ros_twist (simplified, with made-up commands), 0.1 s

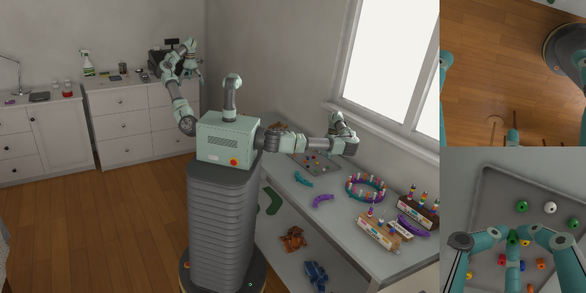R 445 -492 77, 0 0 -100, -57 82 0, 11, tips 0 -14 147, 12 7 146, -11 7 146. L 498 415 398, 0 0 -100, 0 -100 0, 142, tips 0 82 147, 71 -41 147, -71 -41 147. Base. Camera -1323 -428 1044, 82 29 -49, 34 -94 2

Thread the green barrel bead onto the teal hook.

right_twist: {linear: {x: -0.145, y: -0.166, z: 0.084}, angular: {x: 0.00, y: -0.01, z: 0.10}}
right_gripper: {position: 0.000}
right_thumb: {thumb_x: 0.000, thumb_y: 0.000, thumb_z: 0.000}
right_index: {index_x: 0.000, index_y: 0.000, index_z: 0.000}
right_middle: {middle_x: 0.000, middle_y: 0.000, middle_z: 0.000}
left_twist: {linear: {x: 0.000, y: 0.000, z: 0.000}, angular: {x: 0.00, y: 0.00, z: 0.00}}
left_gripper: {position: 0.142}
left_thumb: {thumb_x: 0.000, thumb_y: 0.000, thumb_z: 0.000}
left_index: {index_x: 0.000, index_y: 0.000, index_z: 0.000}
left_middle: {middle_x: 0.000, middle_y: 0.000, middle_z: 0.000}
cmd_vel: {linear: {x: 0.000, y: 0.000}, angular: {z: 0.00}}
